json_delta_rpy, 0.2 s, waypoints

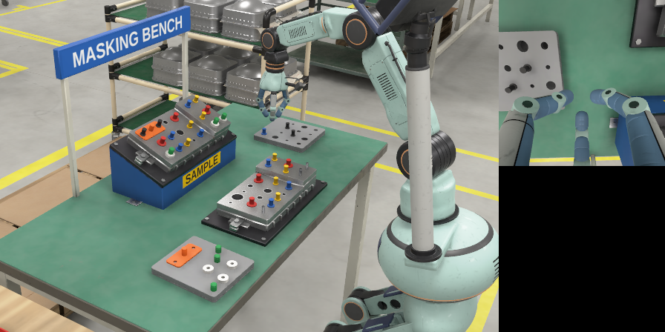R 500 -134 135, -1 1 -100, 52 85 0, 26, tips 0 -21 147, 18 10 147, -18 11 147. Base. Camera -379 1573 949, 43 -77 -46, -86 -51 4

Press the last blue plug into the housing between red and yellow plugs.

{"arm": {"position": {"x": 32.6, "y": -38.3, "z": -2.0}, "rotation": {"roll": -0.3, "pitch": -0.1, "yaw": -0.4}, "index": {"index_x": 0.6, "index_y": -0.1, "index_z": 0.2}, "middle": {"middle_x": -0.2, "middle_y": 0.0, "middle_z": 0.0}}, "base": {"forward": 0.2, "left": 0.0, "turn_left": 0.0}}
